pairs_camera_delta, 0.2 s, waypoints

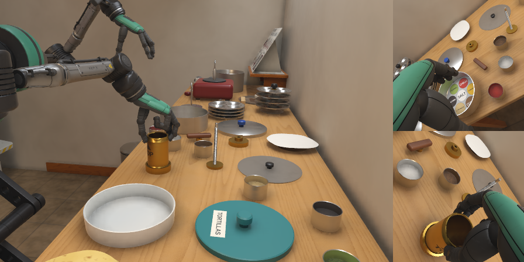R -112 17 859, -2 95 32, 91 -11 40, 52, tips 15 15 124, 24 82 125, 6 84 125, -9 40 59, -21 40 54. L -220 -267 1080, -2 95 31, -99 -6 11, 96, tips 15 12 123, 21 -106 124, 4 -106 125, -13 -107 122, -28 -104 102. Base. Camera 384, 2 -95 -31

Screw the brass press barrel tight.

R: position x=+1 y=+5 z=+1 rotation rx=-1.0 ry=+24.7 rz=+8.2 grip=-15 thumb thumb_x=+2 thumb_y=+25 thumb_z=-6 index index_x=-2 index_y=-15 index_z=-2 middle middle_x=+0 middle_y=-16 middle_z=-3 ring ring_x=-1 ring_y=+1 ring_z=-2 little little_x=+0 little_y=+1 little_z=-2 | L: position x=+1 y=+0 z=+0 | base forward=+0 left=+0 turn_left=+0.0
